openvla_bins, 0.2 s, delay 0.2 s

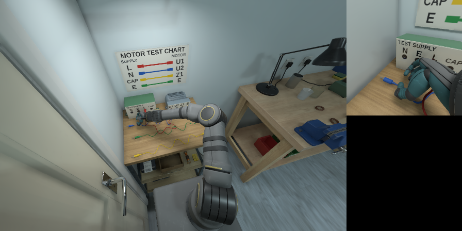R -238 41 849, -62 64 46, -27 -72 63, 12, tips 14 22 91, 15 57 92, 6 36 62. Base. Head -14 48. Camera 693, 0 -67 -74

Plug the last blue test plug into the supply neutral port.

128 128 128 128 128 128 37 128 128 128 128 128 128 128 128 128 128 128 128 128 128
